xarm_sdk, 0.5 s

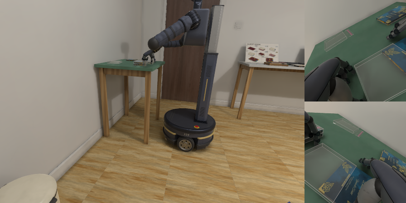R 510 -170 794, -3 26 -97, 94 34 6, 96, tips 18 -14 122, 24 128 112, 3 129 117, -15 128 113, -36 121 89. L 479 4 797, 6 -19 -98, -99 -16 -3, 44, tips 15 -6 124, 15 -88 126, 6 -44 74, -10 -40 66, -21 -39 60. Base. Camera -18 1538 956, 25 -91 -34, -96 -28 4
right.set_servo_cartesian([510.2, -170.0, 793.7, 176.7, -14.6, 110.5])
right.set_gripper_position(850)
right.move_thumb(18.0, -13.9, 121.5)
right.move_index(23.8, 127.9, 112.3)
right.move_middle(2.7, 129.2, 117.1)
right.move_ring(-14.9, 127.5, 112.9)
right.move_little(-36.2, 120.5, 88.9)
left.set_servo_cartesian([479.4, 4.1, 797.4, -178.1, -11.5, -81.4])
left.set_gripper_position(393)
left.move_thumb(14.8, -6.3, 124.2)
left.move_index(15.0, -87.6, 125.6)
left.move_middle(6.4, -43.8, 74.2)
left.move_ring(-9.6, -40.5, 66.1)
left.move_little(-21.2, -38.9, 59.8)
base.move(0.0, 0.0, 0.0)

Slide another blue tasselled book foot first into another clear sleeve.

right.set_servo_cartesian([510.6, -169.9, 793.9, 176.7, -14.6, 110.5])
right.move_thumb(18.2, -13.2, 121.6)
right.move_index(24.0, 129.5, 111.3)
right.move_middle(3.6, 132.0, 118.1)
right.move_ring(-15.0, 127.4, 112.9)
right.move_little(-36.5, 121.2, 87.2)
left.set_servo_cartesian([479.1, 4.2, 795.4, -178.4, -11.7, -81.4])
left.move_thumb(14.7, -6.3, 124.2)
left.move_index(15.1, -87.2, 125.2)
left.move_middle(6.4, -43.8, 74.3)
left.move_ring(-9.5, -39.7, 66.2)
left.move_little(-20.6, -38.9, 59.7)
base.move(0.1, 0.0, 0.0)
